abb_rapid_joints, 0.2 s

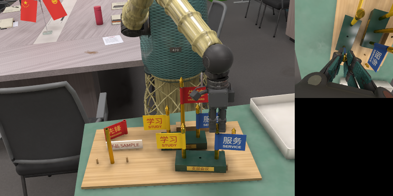R joints 128 -13 22 63 -9 -64 121, 886 121 180, 0 1 -100, -100 6 0, 11. Torso joints 558. Base. Camera 1744 -5 765, -87 -9 -48, -6 99 -8
MoveAbsJ [127.9,-13.4,21.7,63.3,-9.4,-64.0,121.0], vmax, fine, tool0;
g_MoveTo 10.9;
Set_torso [557.6];
Set_base [0.0,0.0,0.0];

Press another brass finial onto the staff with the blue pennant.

MoveAbsJ [127.6,-13.0,22.0,63.1,-9.1,-64.0,120.8], vmax, fine, tool0;
g_MoveTo 0.0;
